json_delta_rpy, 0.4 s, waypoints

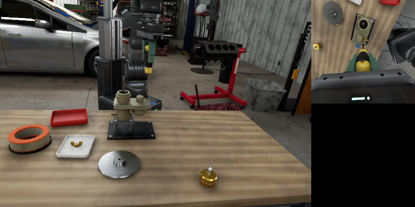R 357 -251 288, 1 0 -100, -94 35 -1, 32. Base. Camera 863 -846 439, -56 73 -39, 77 63 7

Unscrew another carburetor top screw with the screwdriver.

{"arm": {"position": {"x": 1.3, "y": -0.3, "z": -2.7}, "rotation": {"roll": 0.0, "pitch": 0.5, "yaw": 54.1}, "grip": 0.20}, "base": {"forward": 0.1, "left": 0.1, "turn_left": 0.0}}
